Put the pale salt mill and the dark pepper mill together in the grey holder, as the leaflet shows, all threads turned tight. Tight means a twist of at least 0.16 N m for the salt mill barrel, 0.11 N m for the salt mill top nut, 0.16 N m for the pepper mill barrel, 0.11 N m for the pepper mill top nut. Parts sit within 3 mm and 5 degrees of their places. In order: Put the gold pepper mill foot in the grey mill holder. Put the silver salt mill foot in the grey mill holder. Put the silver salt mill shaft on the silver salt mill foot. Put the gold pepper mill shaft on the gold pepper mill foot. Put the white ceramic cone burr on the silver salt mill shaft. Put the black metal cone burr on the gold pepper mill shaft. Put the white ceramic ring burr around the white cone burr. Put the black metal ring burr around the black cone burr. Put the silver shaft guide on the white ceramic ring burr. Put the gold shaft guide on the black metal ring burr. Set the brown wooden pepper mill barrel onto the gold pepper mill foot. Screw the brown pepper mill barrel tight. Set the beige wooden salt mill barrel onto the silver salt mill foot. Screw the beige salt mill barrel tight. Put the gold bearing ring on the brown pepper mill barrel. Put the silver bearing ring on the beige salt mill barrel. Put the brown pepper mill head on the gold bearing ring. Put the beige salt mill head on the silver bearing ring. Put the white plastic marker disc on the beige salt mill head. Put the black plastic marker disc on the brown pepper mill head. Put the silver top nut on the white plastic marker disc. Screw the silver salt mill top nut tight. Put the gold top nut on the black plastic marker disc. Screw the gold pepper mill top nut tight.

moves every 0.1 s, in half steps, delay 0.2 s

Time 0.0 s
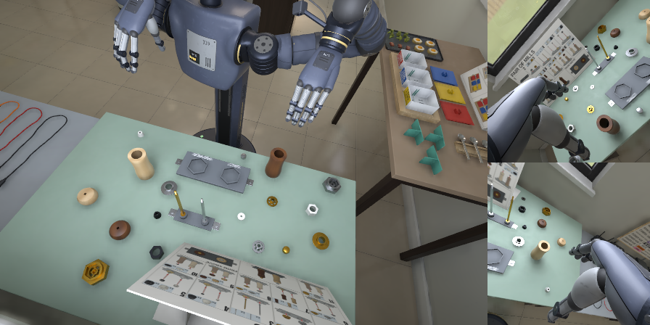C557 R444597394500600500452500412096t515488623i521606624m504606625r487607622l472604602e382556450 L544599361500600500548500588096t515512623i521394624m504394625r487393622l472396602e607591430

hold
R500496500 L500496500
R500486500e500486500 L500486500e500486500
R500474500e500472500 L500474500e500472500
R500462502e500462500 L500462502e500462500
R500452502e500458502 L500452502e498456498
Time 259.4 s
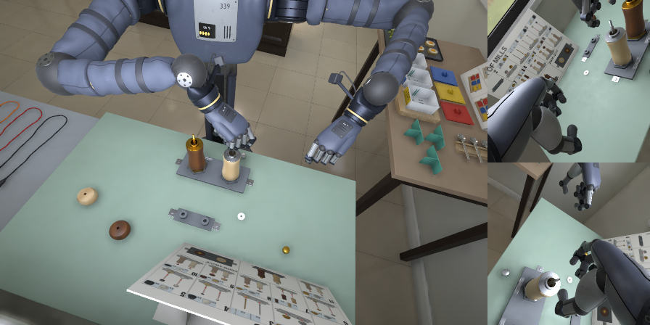C557 R504627349500600502591501459035t517514615i516583618m505544587r490540566l479539559e403594366 L563630343500600500575500566025t516481607i516425607m506457574r490459566l479461560e623568424

Rt499492499i505503499m501526502
Rm501512500
Rt498500500
hold
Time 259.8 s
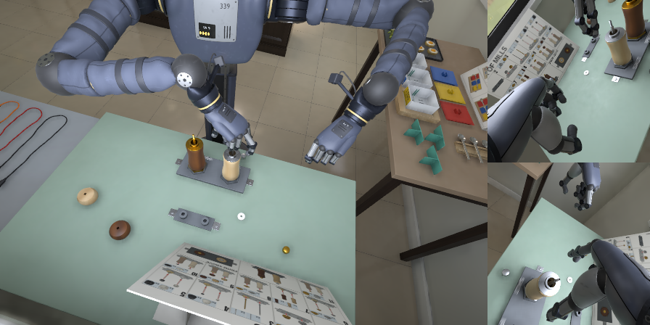C557 R504627349500600502591501459096t517488623i522600626m506599626r490540566l479539559e403594366 L563630343500600500575500566025t516481607i516425607m506457574r490459566l479461560e623568424

Rm500501500
R498500498t500508502i500499500m500496500
R484498490t500511502i500491500m500488500
R466498480t500508501
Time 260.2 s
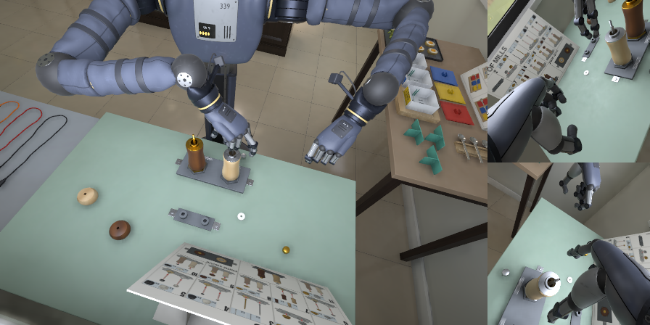C557 R504627349500600502591501459096t515488623i524602626m507607626r490540566l479539559e403594366 L563630343500600500575500566025t516481607i516425607m506457574r490459566l479461560e623568424

R448502469t500504500m500490500
R434510461t500502500i500500499
R424518455t500503500i500500499
R419526451i500499500e444500531
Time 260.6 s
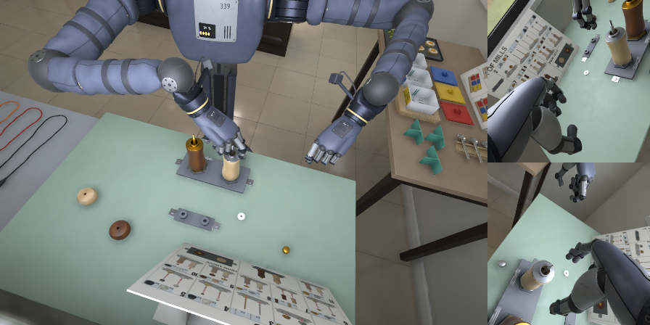C557 R496627344500600502591501459081t515498625i524592626m507594626r490540566l479539559e398594368 L563630343500600500575500566025t516481607i516425607m506457574r490459566l479461560e623568424

R417530449498500500500t499500500
R415530449t500501500i500499500m500499499
R417534451t500506500i500496500m500496499r500501499l500500499
R419536451t500499500i500500499m500500499r500501500l500500501
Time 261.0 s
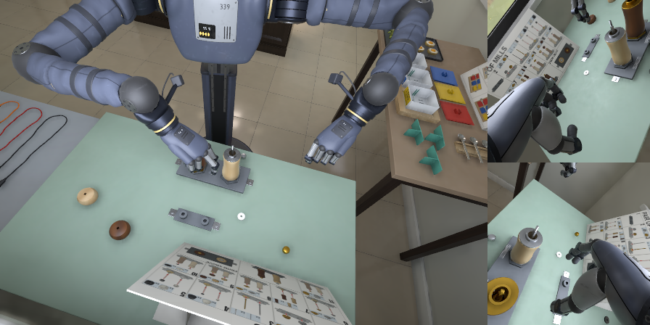C557 R478633333500600502591500459077t515500625i524592626m507592626r490540566l479539559e386594374 L563630343500600500575500566025t516481607i516425607m506457574r490459566l479461560e623568424

R419536449t500500499i500502500m500501500
R419538449i500503500r500500501l500500501
R421540451498500502500
R420542453
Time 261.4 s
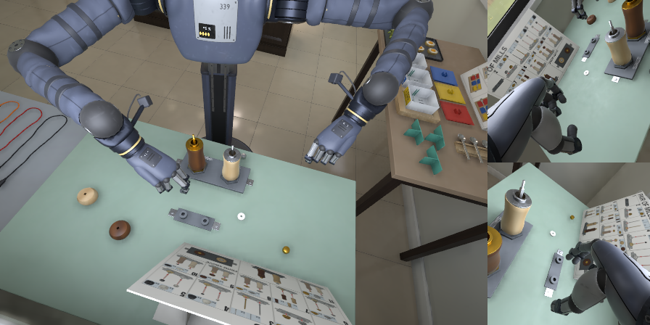C557 R461640323501600502591500459076t515501625i524592625m507591625r490541566l479539560e379597381 L563630343500600500575500566025t516481607i516425607m506457574r490459566l479461560e623568424

R420544453
R420546453e498508506
R426546453498500500500e502508504
R432544457
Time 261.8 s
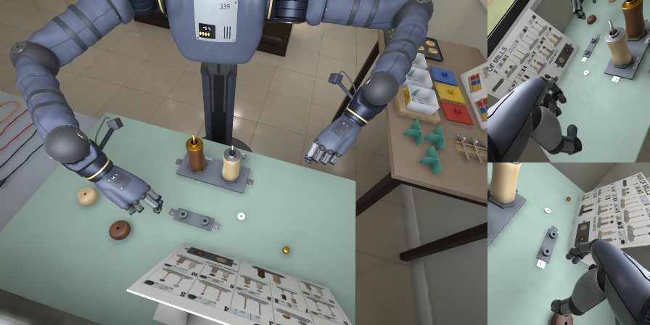C557 R444650312500600501591501459076t515501624i524593625m507592625r490540566l479539560e376599384 L563630343500600500575500566025t516481607i516425607m506457574r490459566l479461560e623568424

R442542465
R452538471
R464532480
R476524486
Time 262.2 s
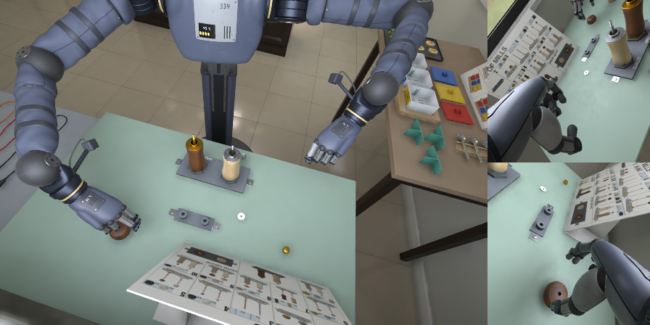C557 R430659304500600501591500459076t515501624i524593625m507592625r490540566l479539560e378602383 L563630343500600500575500566025t516481607i516425607m506457574r490459566l479461560e623568424

R488514492
R496504498
hold
hold
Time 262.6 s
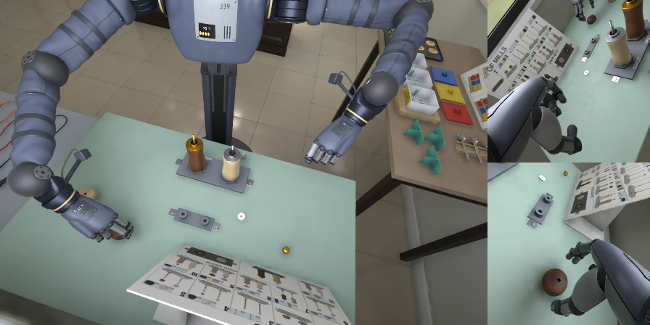C557 R426664301500600500591500459076t515501624i524593625m507592625r490540566l479539560e380604382 L563630343500600500575500566025t516481607i516425607m506457574r490459566l479461560e623568424

R500514500t500506500i500496500m500496500
R500528500i500494500m500495500
R502536502m500495500
R502536500t500505500i500498500m500498500
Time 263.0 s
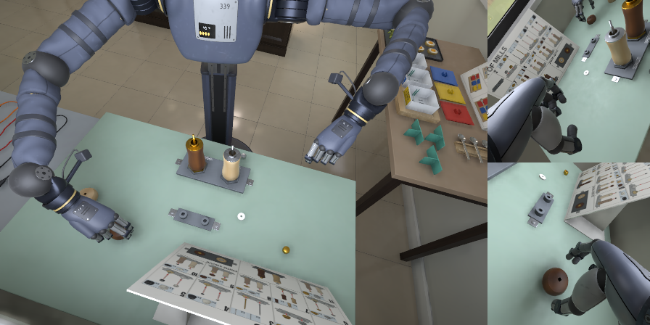C557 R425665301500600500591500459072t515504624i524591625m507590625r490540566l479539560e381604382 L563630343500600500575500566025t516481607i516425607m506457574r490459566l479461560e623568424

R500530500t500509500i500497500m500496500r500500498l500500498
R500520502t500500501i500499500m500499500r499500500l501500500
R500510500
Rr500500501l500500501
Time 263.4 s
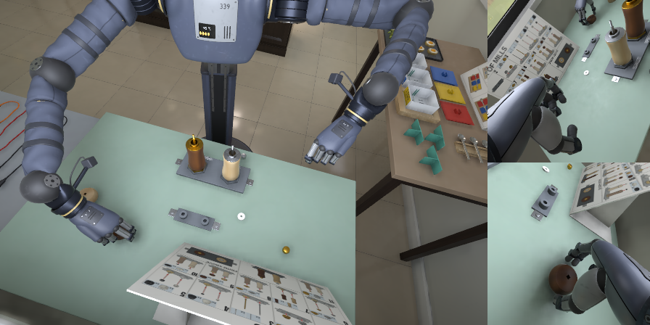C557 R426672301500600500591500459059t515512624i524586625m506585625r490540565l479539559e383608382 L563630343500600500575500566025t516481607i516425607m506457574r490459566l479461560e623568424

hold
hold
Rt500502499i500495500m500496500
Rt500503499m500495500
Rt500504499i500495500
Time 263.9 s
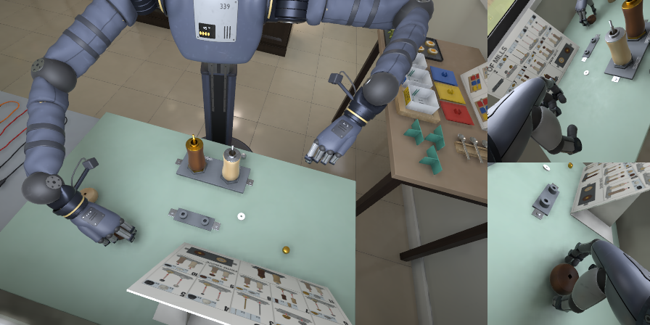C557 R426673301500600500591500459063t515508625i524586625m507586625r490540566l478539560e383608382 L563630343500600500575500566025t516481607i516425607m506457574r490459566l479461560e623568424

Rt500505500i500495500m500495500
Rt500505500i500495500m500495500
Rt500505500i500495500m500495500
Rt500501500i500499500m499500500
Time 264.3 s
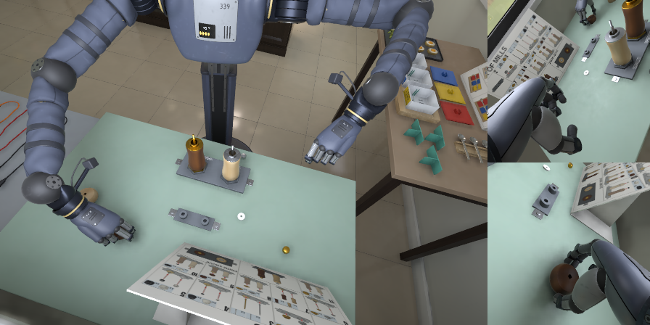C557 R426673301500600500591500459052t515512624i524579625m506580625r490540566l478539560e383608382 L563630343500600500575500566025t516481607i516425607m506457574r490459566l479461560e623568424

Rt500509500i500497500m500497500r500500499l501500499
Rt501517498i499493499m500494498r500500497l501500497
Rt501522497i499490499m500491498
Rt501520497r500500497
Rt501521496i499488498m500489497r500500497l501500497
hold
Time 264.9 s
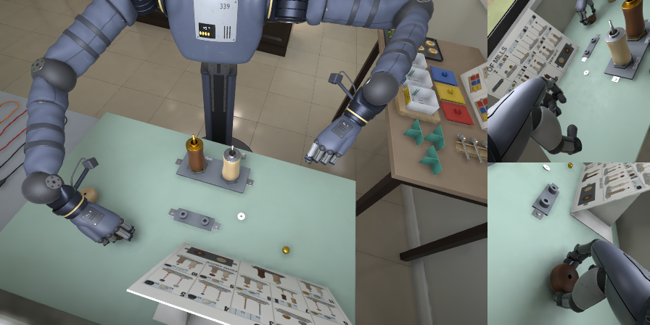C557 R426673301500600500591500459049t515515624i524578625m506578625r490540564l479539558e383608382 L563630343500600500575500566025t516481607i516425607m506457574r490459566l479461560e623568424

Rr500500497
Rr500500497l500500498
R500498502
R500488502
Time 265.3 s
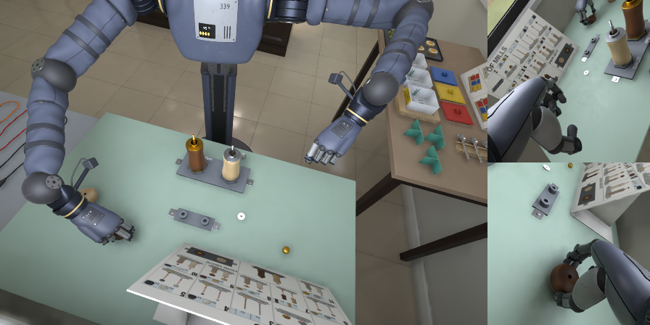C557 R426673301500600500591500459048t515515624i524578625m506578625r490540560l479539555e383608382 L563630343500600500575500566025t516481607i516425607m506457574r490459566l479461560e623568424

R502476504500498500500m500490498r500501498l500501498
R514462512498488500500
R526452524500478500500e486478500
R534444536500470500500t502521497r499501499l500501499e486474498
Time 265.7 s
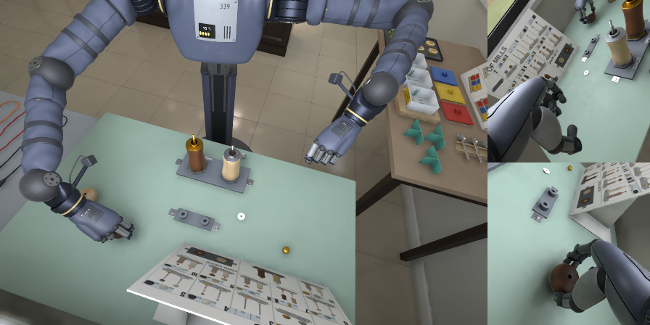C557 R426670302500600500592500461048t515515624i524577625m506578625r491540558l479540552e382608382 L563630343500600500575500566025t516481607i516425607m506457574r490459566l479461560e623568424

R542440542500466500500
R546442546502464500500
R547442549502464500500r500502499l500501500
R549444549502464500500
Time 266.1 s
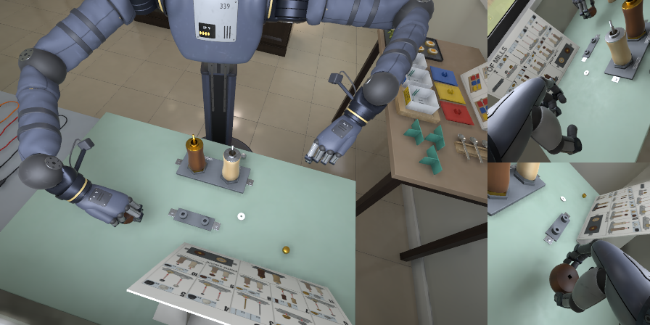C557 R434658309500600499598500482048t515514624i524577625m506577625r490541556l478541551e379603383 L563629343500600500575500566025t516481607i516425607m506457574r490459566l479461560e623568424

R549444551500464500500
R549446551500462498500
R549448551502464500500
R551448551502464500500e514480480
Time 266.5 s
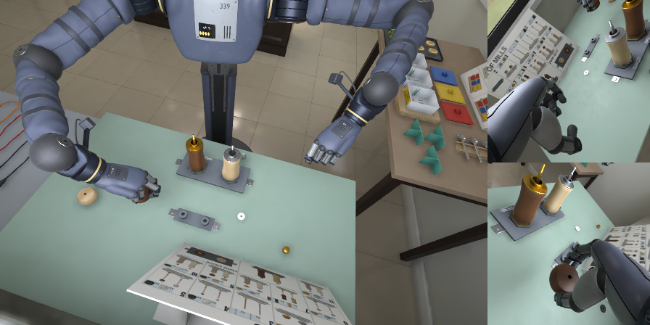C557 R444646320499600499600501509048t515514624i524577625m506577625r490543556l478542551e379600381 L563630343500600500575500566025t516481607i516425607m506457574r490459566l479461560e623568424

R551450553502464500500e516480480
R553450553502464500500e520486480
R553450553500464500500e526486476
R553452553502464500500e530486474
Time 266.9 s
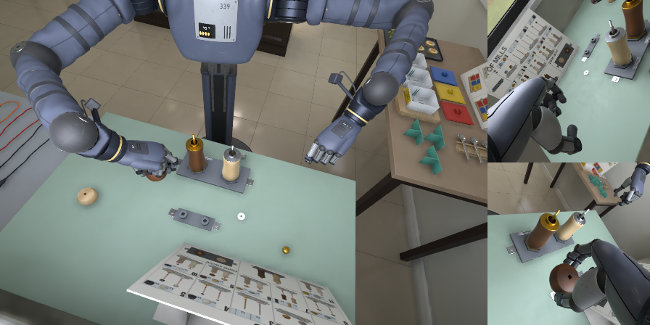C557 R455635331500600500594501535048t515514624i524577625m506577625r490543556l478542551e382596378 L563629343500600500575500566025t516481607i516425607m506457574r490459566l479461560e623568424

R553454553502464500500e532484474
R553458555502464500500
R553460555500466500500
R549468551500470500500
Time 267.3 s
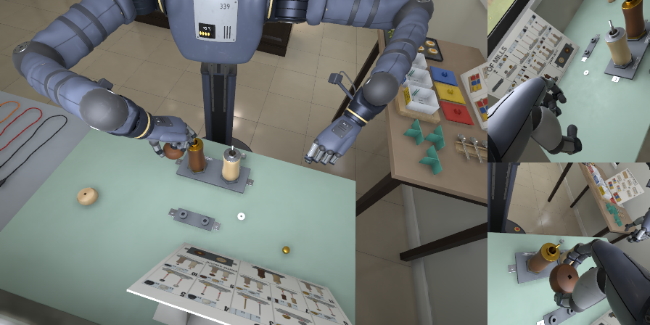C557 R467625343499600500581501559048t515514624i524577625m506577625r490543556l478542551e388593373 L563630343500600500575500566025t516481607i516425607m506457574r490459566l479461560e623568424

R542476542500474500500
R534486532502480500500
R524494524502484500500
R512498514
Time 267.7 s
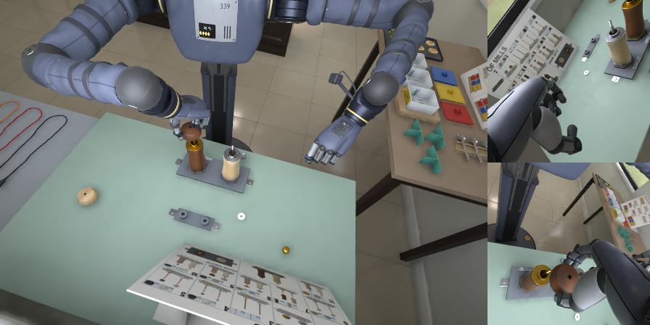C557 R476619353499600499566501575048t515514624i524577625m506577625r490543556l478542551e396591368 L563630343500600500575500566025t516481607i516425607m506457574r490459566l479461560e623568424

Rt503522496
R500500500500500498500
hold
hold
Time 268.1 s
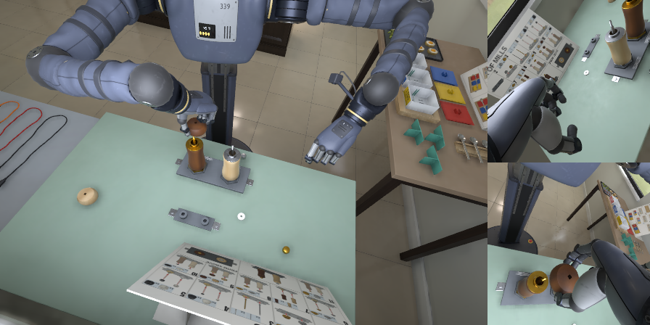C557 R479618355499600500562501578048t516514624i524577625m506577625r490543556l478542551e399591366 L563630343500600500575500566025t516481607i516425607m506457574r490459566l479461560e623568424

R492506508
R484516516
R482526516498502500500
R484532512
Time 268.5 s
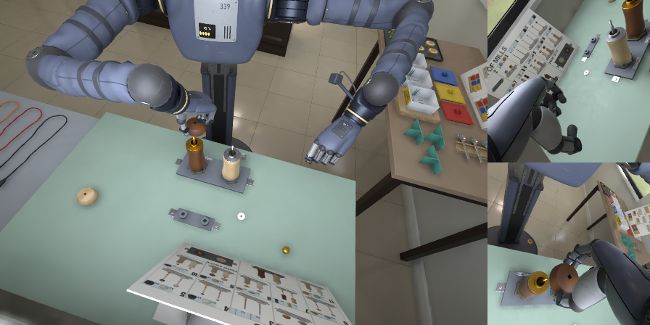C557 R478619356500600500562500578048t516514624i524577625m506577625r490543556l478542551e398591367 L563630343500600500575500566025t516481607i516425607m506457574r490459566l479461560e623568424

R490530508
R496526504e488508508
R500524500
R502522500
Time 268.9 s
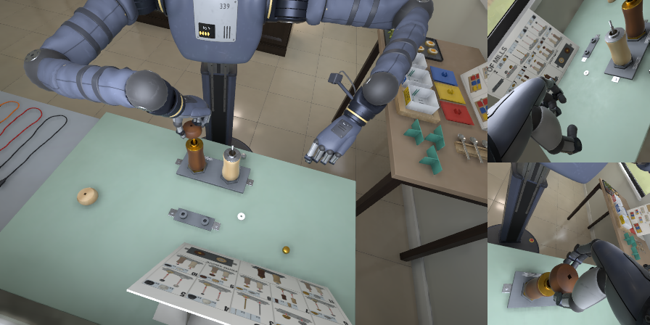C557 R475626358500600499563501578048t516514624i524577625m506577625r490543556l478542551e394595370 L563630343500600500575500566025t516481607i516425607m506457574r490459566l479461560e623568424

R500524500t500522496i498489498
R500524502
R500522500
R500516500
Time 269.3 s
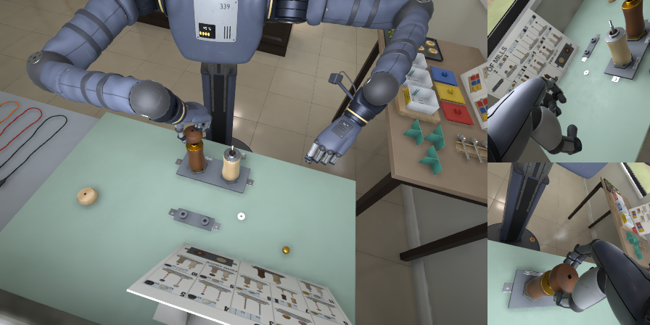C557 R475631358500600499563501578048t516514624i524577625m506577625r490543556l478542551e394596370 L563630343500600500575500566025t516481607i516425607m506457574r490459566l479461560e623568424

R500512500
R500508500
R500506500
R500504500
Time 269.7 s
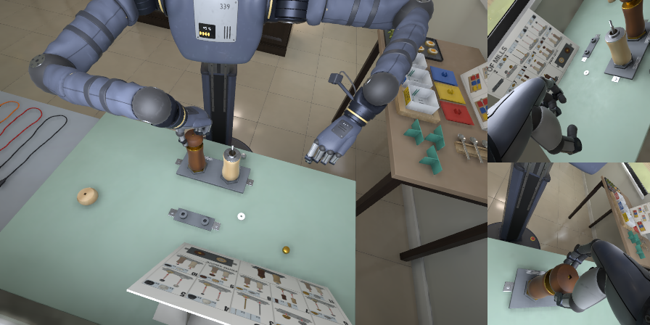C557 R475634358500600499563501578048t515514624i523577625m506577625r490543556l478542551e394598371 L563630343500600500575500566025t516481607i516425607m506457574r490459566l479461560e623568424

hold
hold
R500500502
hold
R498500500
